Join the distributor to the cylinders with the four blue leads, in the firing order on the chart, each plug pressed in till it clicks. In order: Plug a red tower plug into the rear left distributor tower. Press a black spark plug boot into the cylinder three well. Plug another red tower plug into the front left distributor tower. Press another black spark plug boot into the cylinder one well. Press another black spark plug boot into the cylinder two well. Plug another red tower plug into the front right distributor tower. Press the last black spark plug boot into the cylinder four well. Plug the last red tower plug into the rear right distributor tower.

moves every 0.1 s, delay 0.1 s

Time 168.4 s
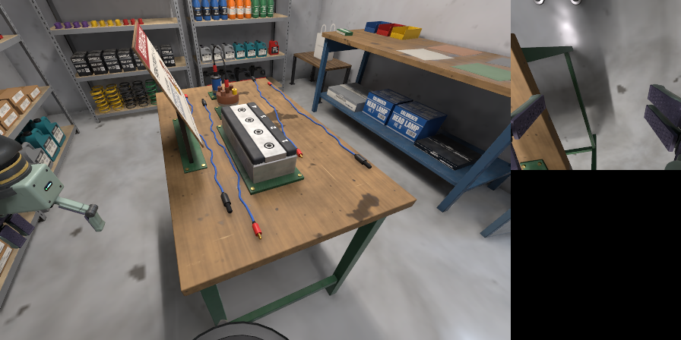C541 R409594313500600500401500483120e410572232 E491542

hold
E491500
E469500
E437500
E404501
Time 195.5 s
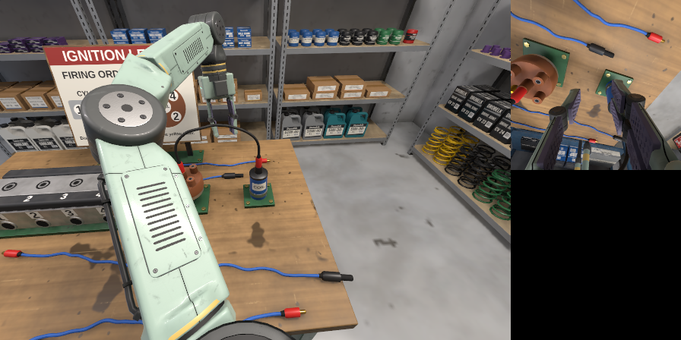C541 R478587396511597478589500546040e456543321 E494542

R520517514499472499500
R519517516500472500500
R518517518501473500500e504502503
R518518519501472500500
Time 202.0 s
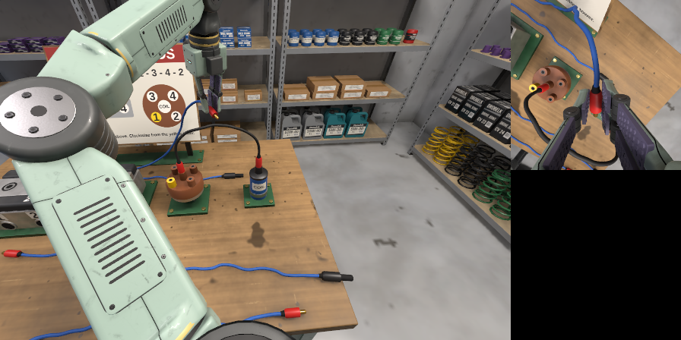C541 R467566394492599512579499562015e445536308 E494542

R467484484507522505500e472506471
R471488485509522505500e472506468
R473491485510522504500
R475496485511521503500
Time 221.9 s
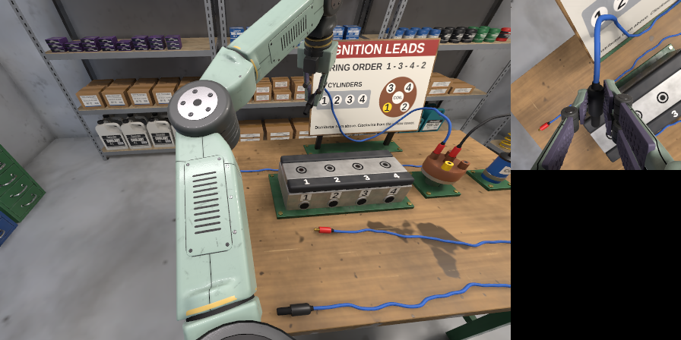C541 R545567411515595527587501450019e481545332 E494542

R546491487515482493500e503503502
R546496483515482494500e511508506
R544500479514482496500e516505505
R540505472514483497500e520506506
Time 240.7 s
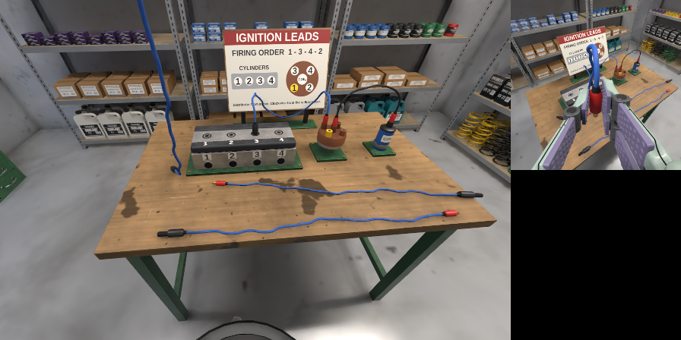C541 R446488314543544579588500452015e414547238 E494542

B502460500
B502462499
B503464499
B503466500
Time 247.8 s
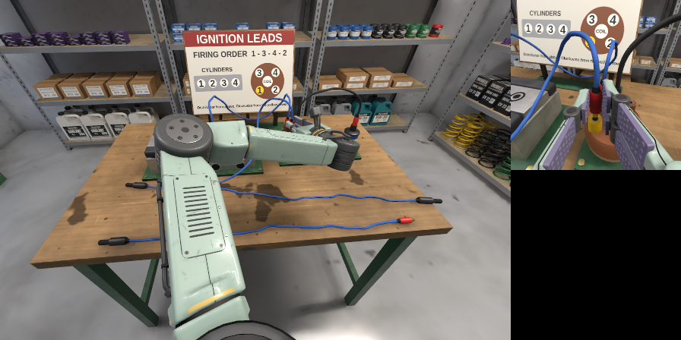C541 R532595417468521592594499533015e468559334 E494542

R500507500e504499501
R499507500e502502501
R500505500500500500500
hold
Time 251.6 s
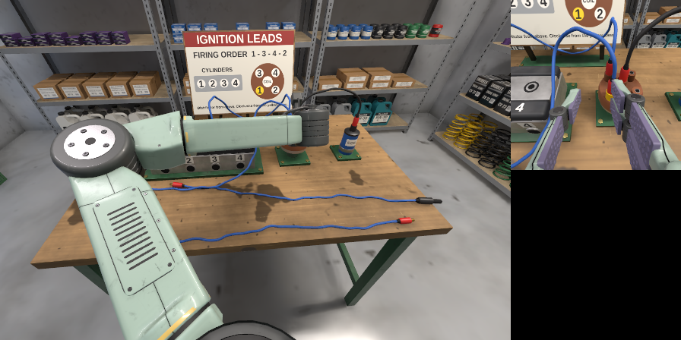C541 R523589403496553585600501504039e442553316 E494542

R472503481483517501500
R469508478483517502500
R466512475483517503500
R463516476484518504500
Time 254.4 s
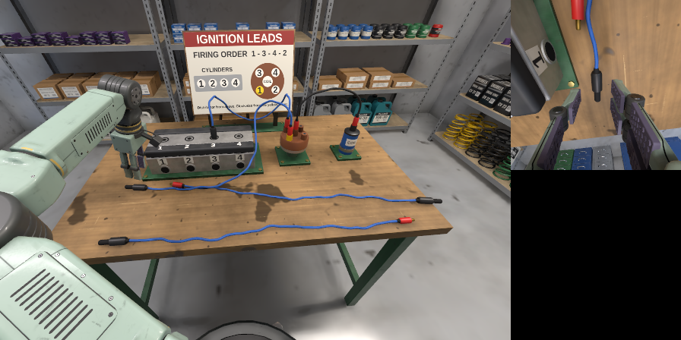C541 R409613382479598502489500401039e419562290 E494542

R494529499500497500500
R494530499500497500500
R495523499
R497516500500499500500
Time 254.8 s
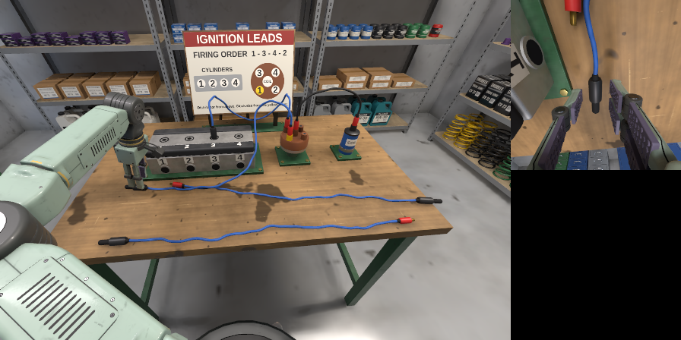C541 R407625381479598501493500400035e418568290 E494542

R497513500
R497513500
R498508500
hold
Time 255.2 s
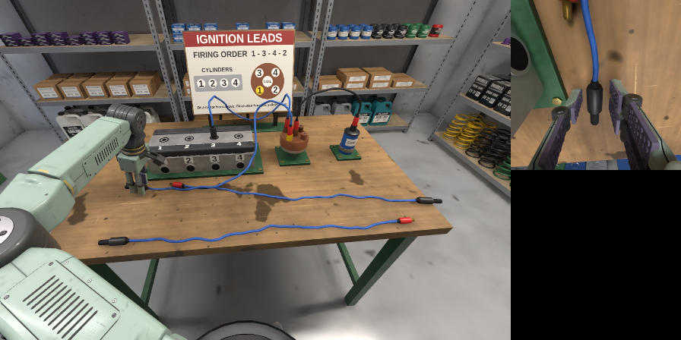C541 R405631381479598501494500400035e418571290 E494542

R500500500500500500464
hold
hold
hold
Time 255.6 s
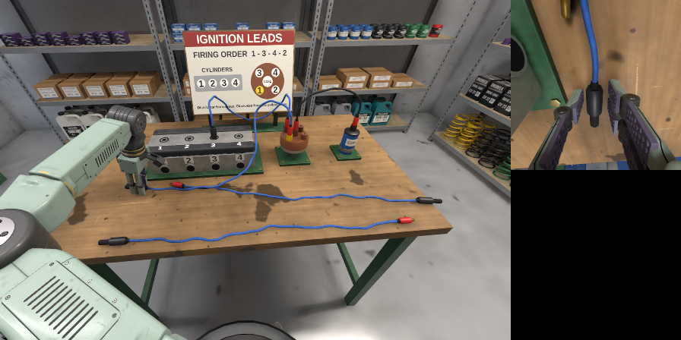C541 R405632381479598501494500400028e418571290 E494542

hold
hold
hold
hold
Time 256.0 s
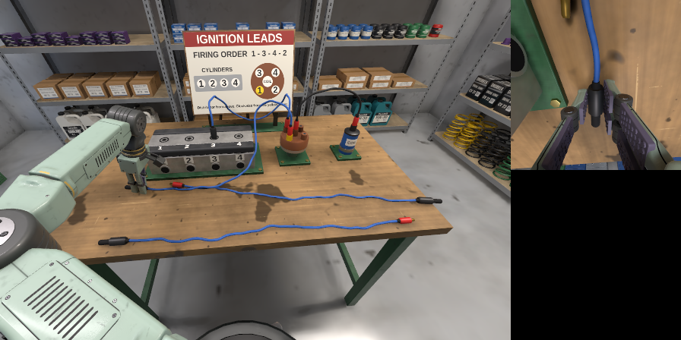C541 R405632381479598501494500400019e418571290 E494542

hold
hold
R501486500
R501471500500499499500
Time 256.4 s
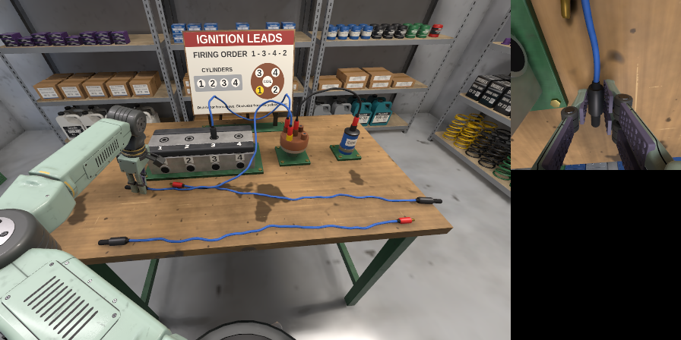C541 R405632381479598501494500400019e418571290 E494542

R502457499500496496500
R504450499500492492500
R506445500500489489500
R508445500500487487500
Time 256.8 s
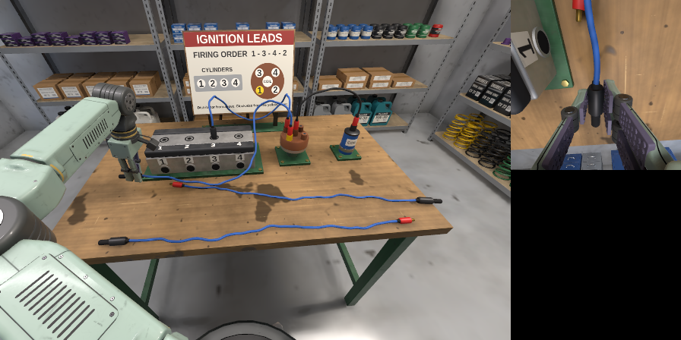C541 R406615381485599500500500400019e419564291 E494542

R508446500501486485500
R508446501503485485500
R508445502504483484500
R508446502505483484500
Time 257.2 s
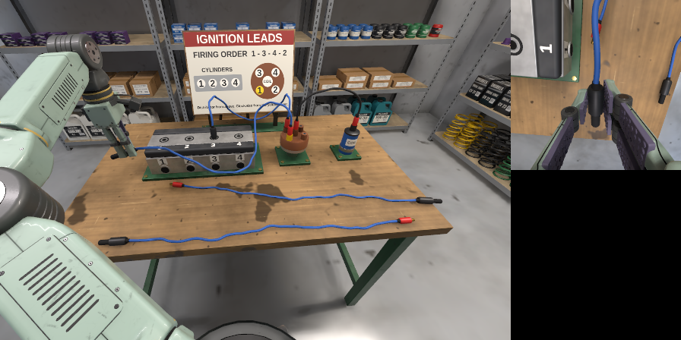C541 R410590381507600502521500402019e424555295 E494542

R508447504506483484500
R507446505507482484500
R507445507508482485500
R507446508509482486500
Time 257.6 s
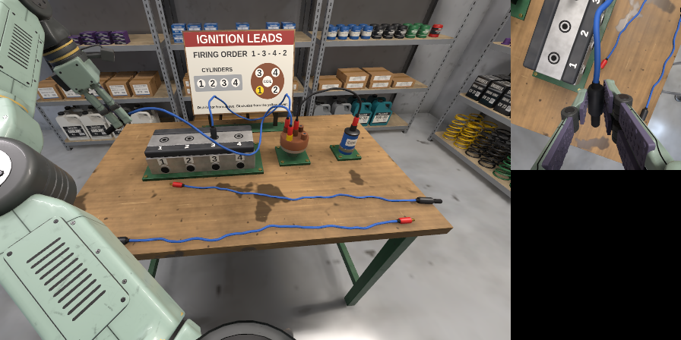C541 R413566383529594515546500411019e430548299 E494542

R506447510510482487500
R505445511511481487500
R505447513512482488500
R504449515513482489500
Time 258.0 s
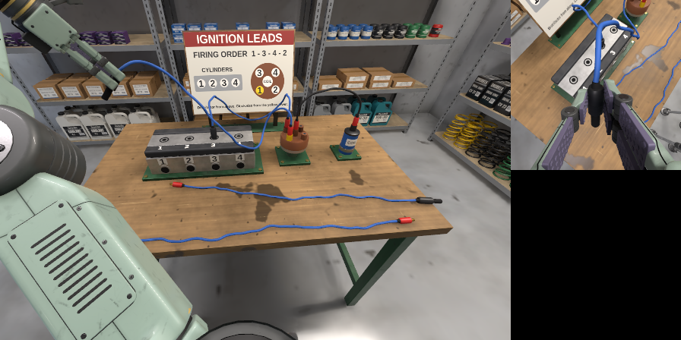C541 R416542387540583538569500428019e436539301 E494542

R503452517514481490500
R502458520515482490500
R500475525515484491500
R499494529514486493500
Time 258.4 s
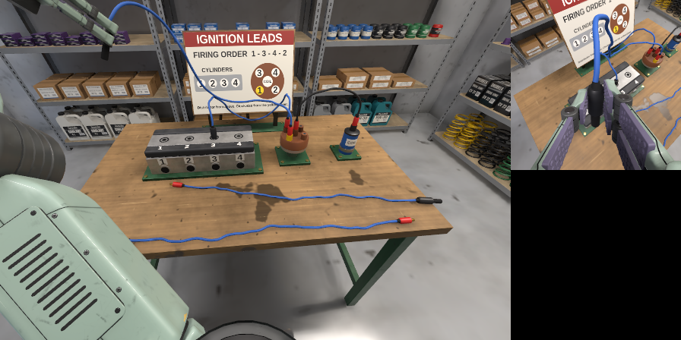C541 R418521394538567564586500449019e435535295 E494542

R497520526512492495500
R496541522509497496500
R495552516507501497500
R496556512505503498500
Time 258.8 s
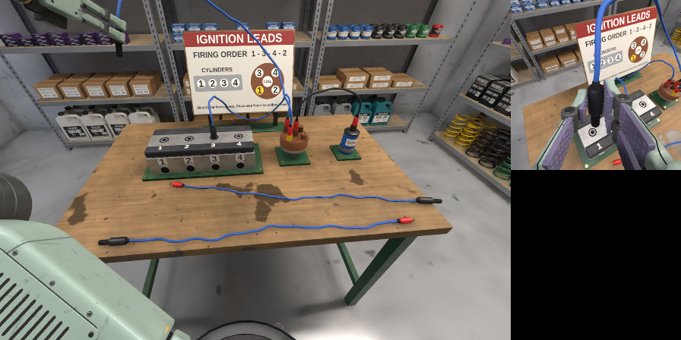C541 R417527405533552579592500462019e423547287 E494542

R495556507505504498500
R495555503505504498500
R494555499506504497500
R495555496508505496500
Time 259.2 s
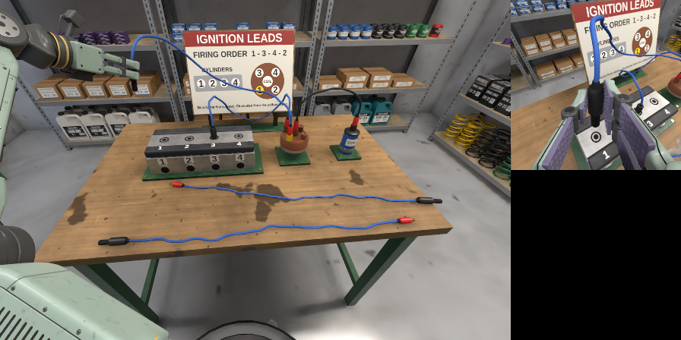C541 R415551409538545581590500457019e415566283 E494542

R496554495510505495500
R498552496510504494500
R503550503509503494500
R509544512508503495500
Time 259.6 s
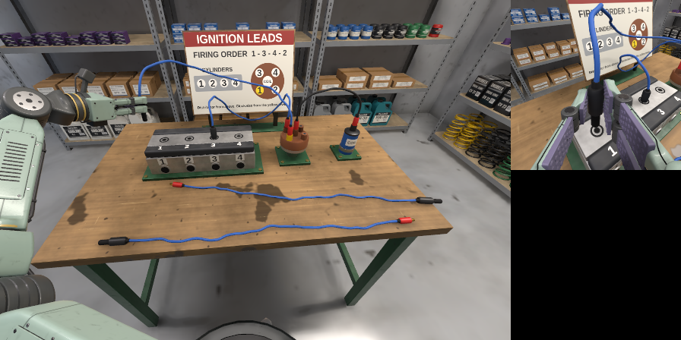C541 R413575407546530584588500452019e412591277 E494542

R512531517505502497500
R510516516
R506506509
hold
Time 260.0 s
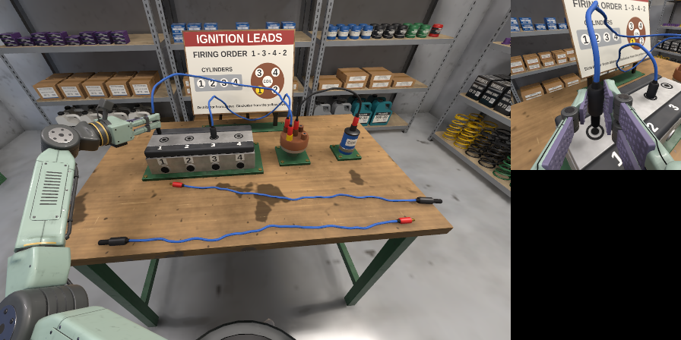C541 R418589413550521584586499449019e416604280 E494542

R500500500501500500500
hold
hold
hold
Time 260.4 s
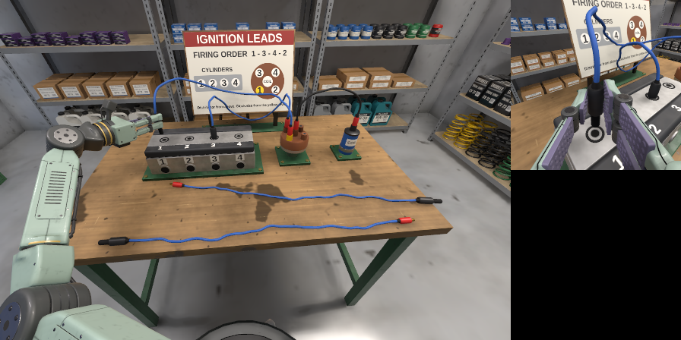C541 R418589414550521584586500449019e416604281 E494542

hold
hold
hold
hold
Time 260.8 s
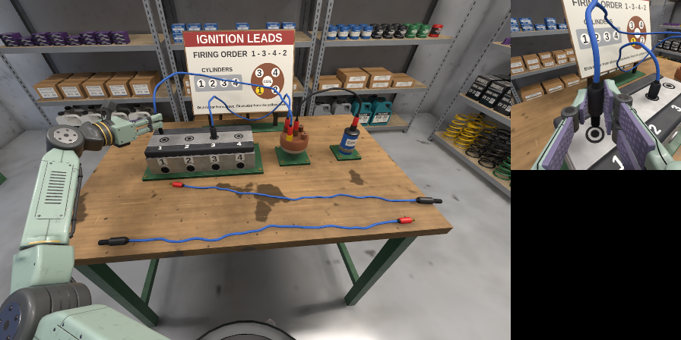C541 R418589414550521584586500449019e416604281 E494542

hold
hold
hold
hold
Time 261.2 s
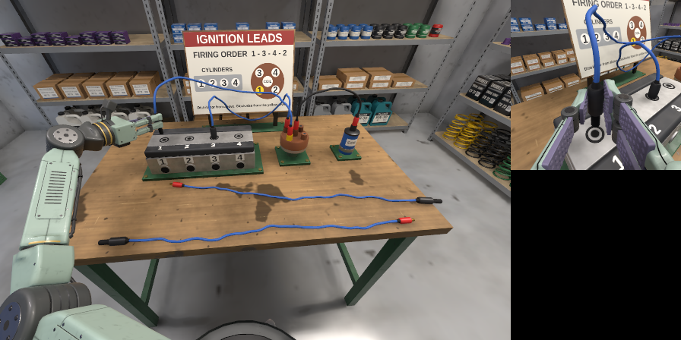C541 R418589414550521584586500449019e416604281 E494542

hold
hold
hold
hold
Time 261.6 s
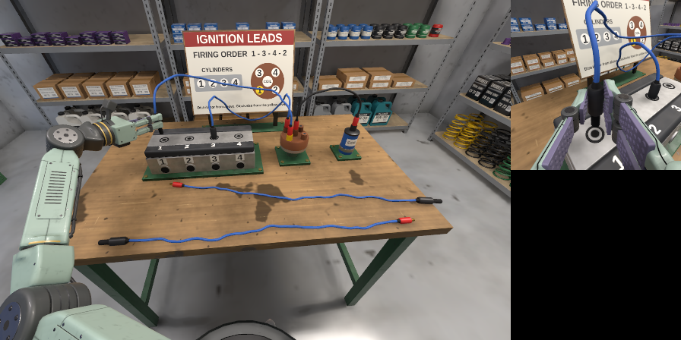C541 R418589414550521584586500449019e416604281 E494542

hold
hold
hold
R500501500
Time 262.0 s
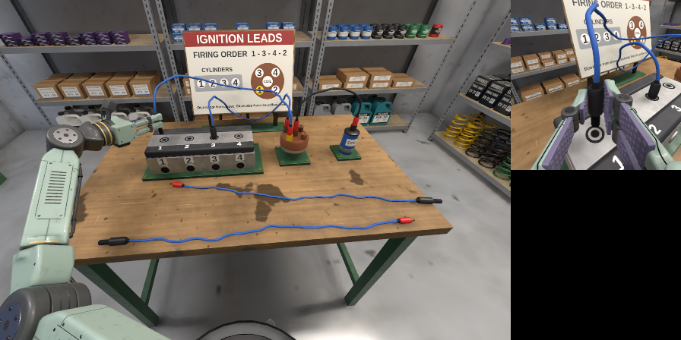C541 R418589414550521584586500449019e416604281 E494542

R500506500
R500511500
R500512500
R500510500
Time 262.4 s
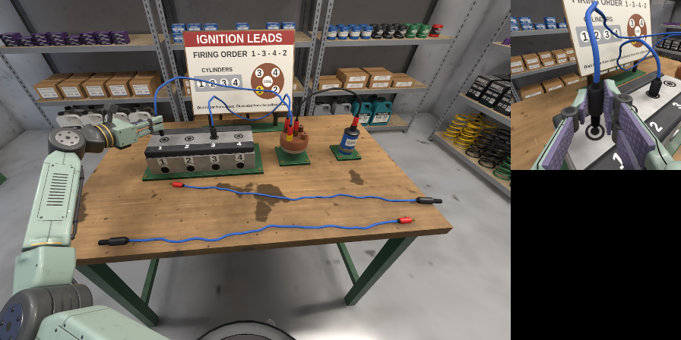C541 R418592414550521584586500449019e416606281 E494542

R500508500
R499507500
R499507500
R500507500
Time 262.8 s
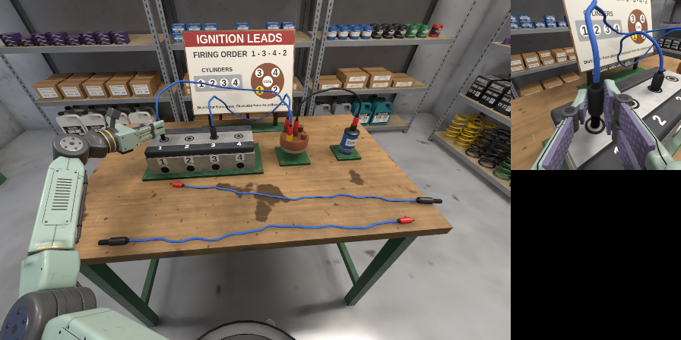C541 R418596414550521584586500449019e417608280 E494542

hold
R500504500
hold
hold
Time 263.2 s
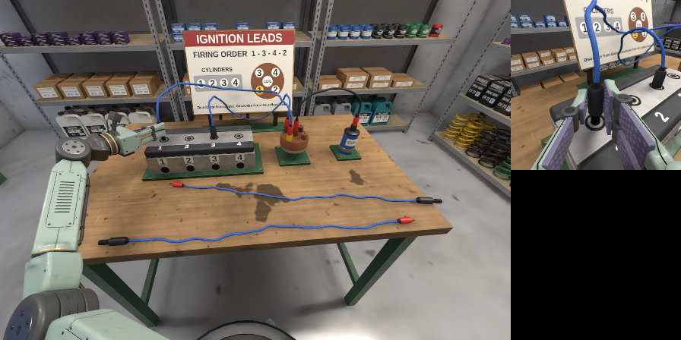C541 R418598414550520584586500449019e417609280 E494542

hold
R500504500
R500510500499500500500
R500513500
R500515500
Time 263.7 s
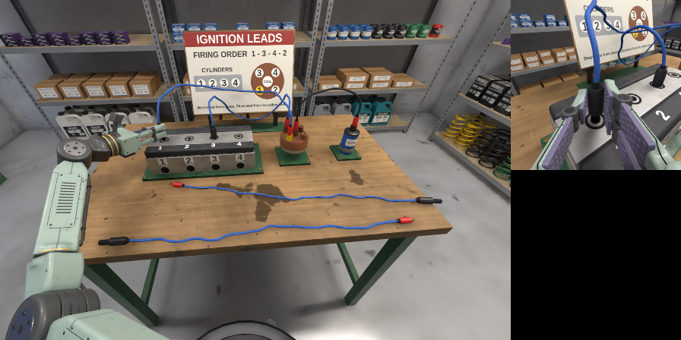C541 R418599414550520584586500449019e418610281 E494542

R500515500498500501500
R501518501
R501518501
hold
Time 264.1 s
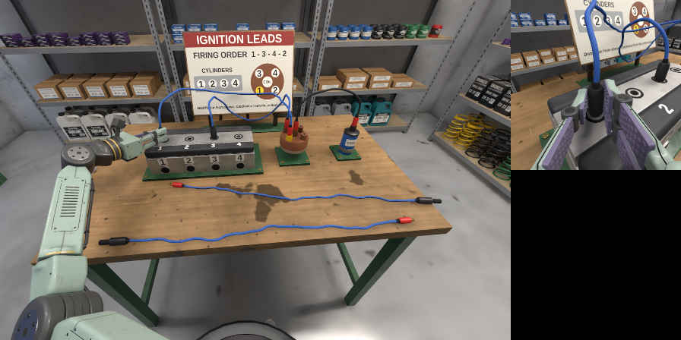C541 R418603414549520585586500450019e418612280 E494542

hold
hold
hold
R501504500499501501500
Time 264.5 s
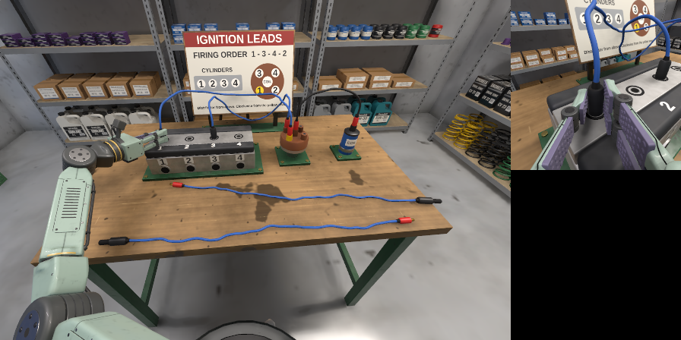C541 R418604414549520585586500450019e418613280 E494542

R500501500499501500500
R500498500
R501497500500500500500
hold
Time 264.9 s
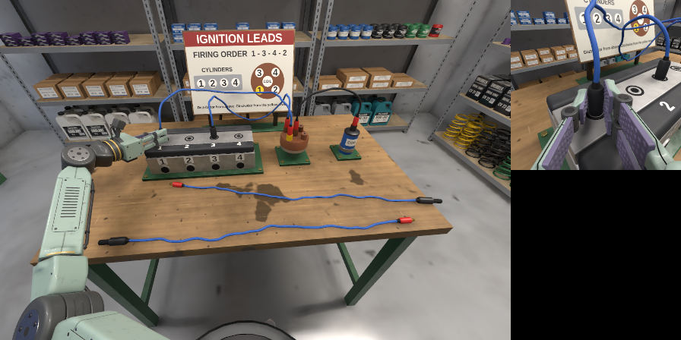C541 R418603414550521584586499449019e418612280 E494542

hold
R500497500
hold
hold
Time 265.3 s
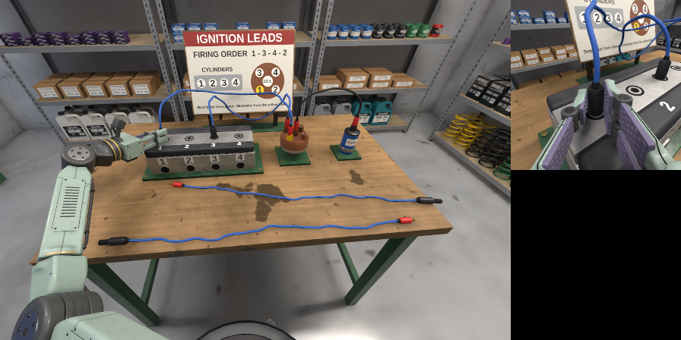C541 R418603414550521584586500449019e418612280 E494542

R500498500
R500499500501500500510
R500499500501500500509
hold
